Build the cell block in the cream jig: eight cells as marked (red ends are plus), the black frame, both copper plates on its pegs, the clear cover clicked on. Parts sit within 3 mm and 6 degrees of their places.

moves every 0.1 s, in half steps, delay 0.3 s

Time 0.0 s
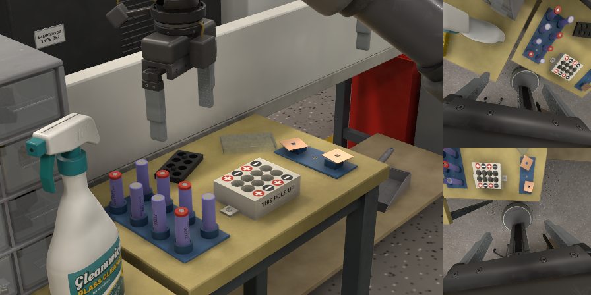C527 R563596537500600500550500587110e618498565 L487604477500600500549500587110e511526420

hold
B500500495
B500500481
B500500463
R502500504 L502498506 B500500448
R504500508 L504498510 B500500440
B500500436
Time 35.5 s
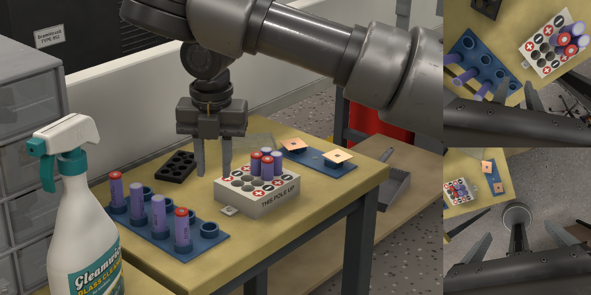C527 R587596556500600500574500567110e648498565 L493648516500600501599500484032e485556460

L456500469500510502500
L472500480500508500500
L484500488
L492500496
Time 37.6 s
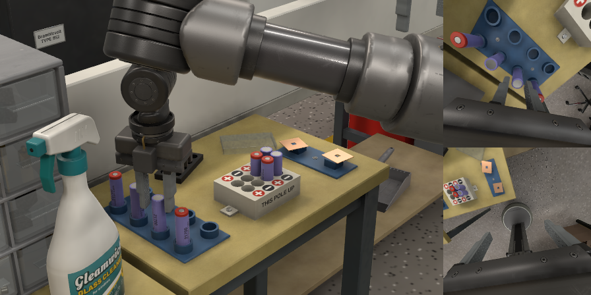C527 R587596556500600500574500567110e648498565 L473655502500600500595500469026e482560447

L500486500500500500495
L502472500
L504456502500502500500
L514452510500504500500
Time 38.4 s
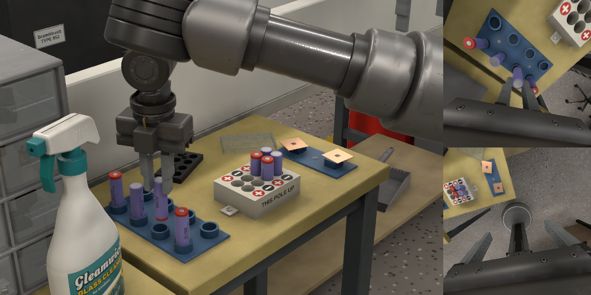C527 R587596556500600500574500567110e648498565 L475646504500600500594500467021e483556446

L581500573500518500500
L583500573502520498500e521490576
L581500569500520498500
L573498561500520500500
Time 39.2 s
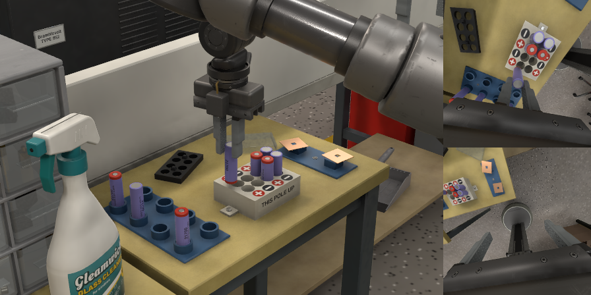C527 R587596556500600500574500567110e648499565 L504644529499600500583500445021e490552472

L506500506500502500500
hold
hold
hold
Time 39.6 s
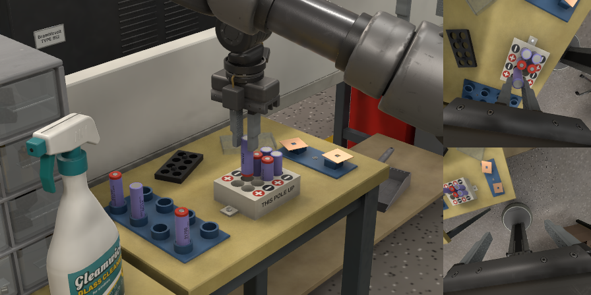C527 R587596556500600500574500567110e648499565 L510644534500600500580500440021e493552479

L500504500
L500510500
L500518500
L500526500
L500534498e496516506
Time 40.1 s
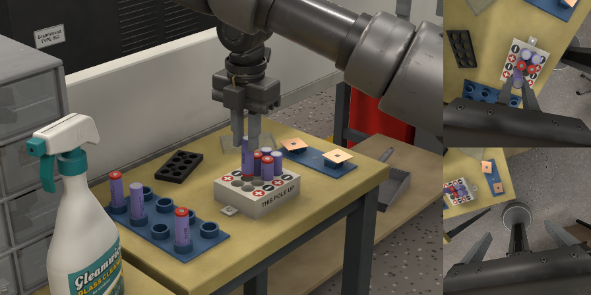C527 R587596556500600500574500567110e648499565 L510644534500600500580500440021e493552480

L500534500
L500528500
L500522500
L500512500
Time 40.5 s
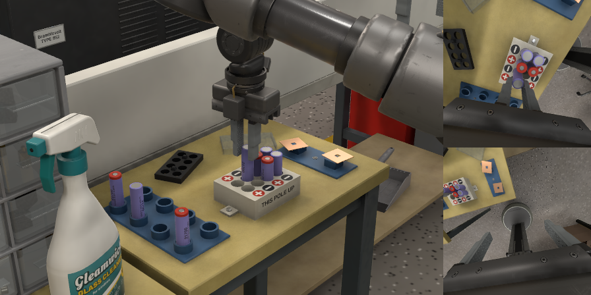C527 R587596556500600500574500567110e648498565 L510650534500600500580500440021e493555481

hold
hold
hold
L500500500500500500511
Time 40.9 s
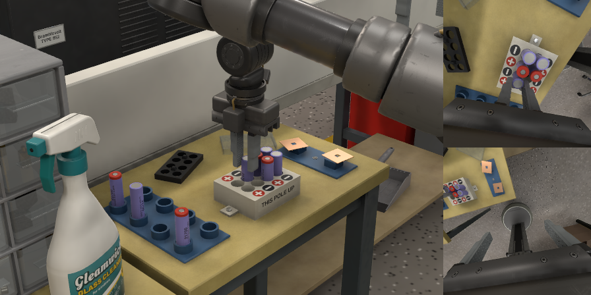C527 R587596556500600500574500567110e648498565 L510654534500600500580500440021e492558482

hold
hold
hold
L500496500
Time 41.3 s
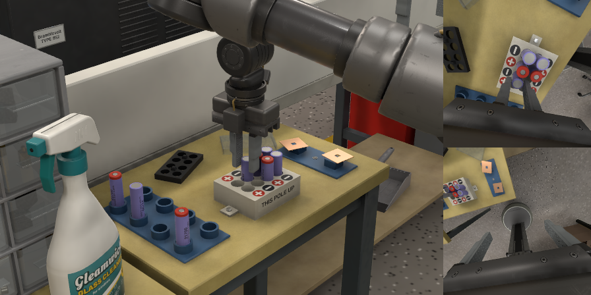C527 R587596556500600500574500567110e648498565 L510654534500600500580500440031e492558482

L500492500
L500484500
L500474500
L498472498
L494478496
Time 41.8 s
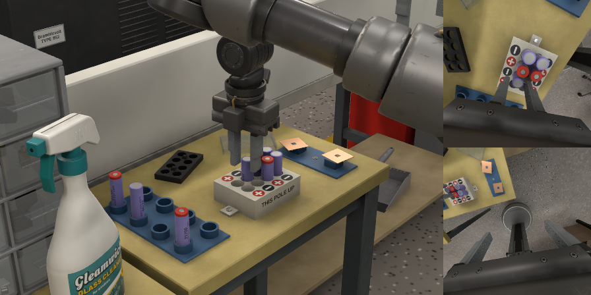C527 R587596556500600500574500567110e648498565 L509654534500600500580500440032e492558482

L480488488500496500500
L460494481500492500500
L438498471500488500500
L417500461500486500500e481500450
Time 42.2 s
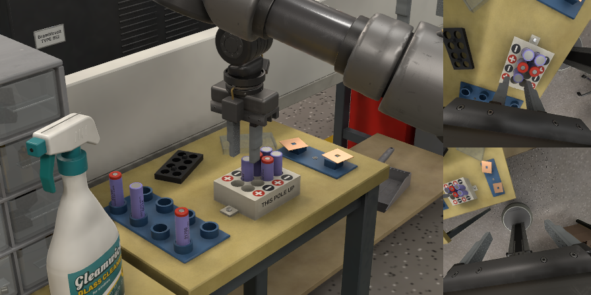C527 R587596556500600500574500567110e648498565 L509649534500600500580500440032e492555480

L405500455500484500500e481500446
L401500452500482500500e483502448
L403500451500480500500
L407500455500480500500
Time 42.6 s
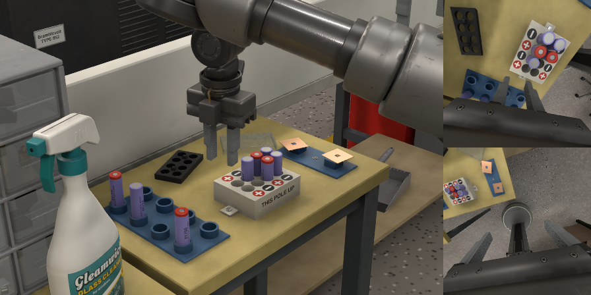C527 R587596556500600500574500567110e648498565 L497648528500600500585500447032e489555472

L415498459500482502500
L429500467500484502500
L446500475500488500500
L462500483498490500500
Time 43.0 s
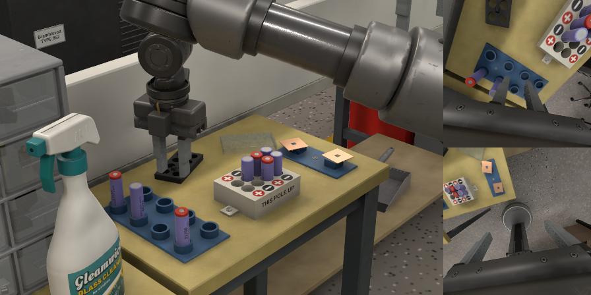C527 R587596556500600500574500567110e648498565 L476648519501600500591500459032e485556462

L478500488
L492500496500498502500
hold
hold
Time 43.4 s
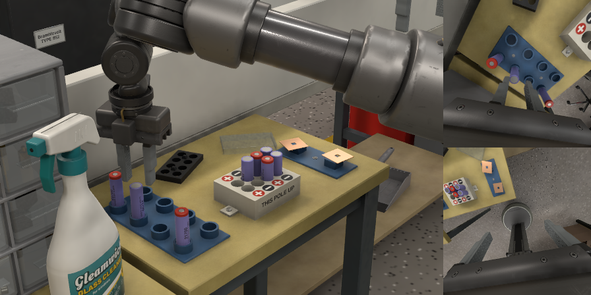C527 R587596556500600500574500567110e648498565 L464648513501600500595499468032e484558459

hold
L500506500
L502514502
L502524500
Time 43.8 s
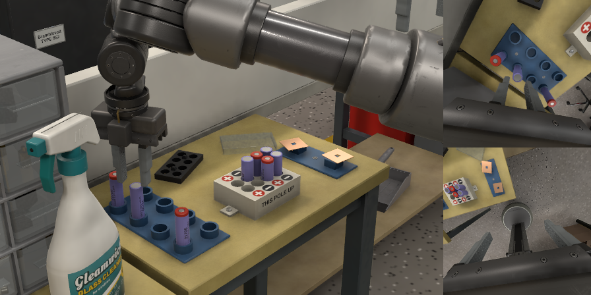C527 R587596556500600500574500567110e648498565 L463648512500600500595500468032e484558458

L500528500
L500524500
L500514500
L500506500
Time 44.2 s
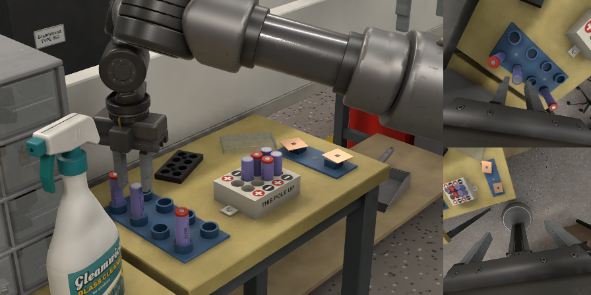C527 R587596556500600500574500567110e648498565 L463652512500600500595500468032e484560459

hold
hold
L500498500500500500485
hold
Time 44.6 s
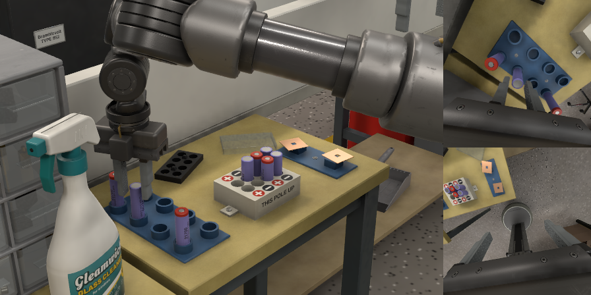C527 R587596556500600500574500567110e648498565 L463655512500600500595500468032e483562459

hold
hold
L502498500
L502488500500500500495
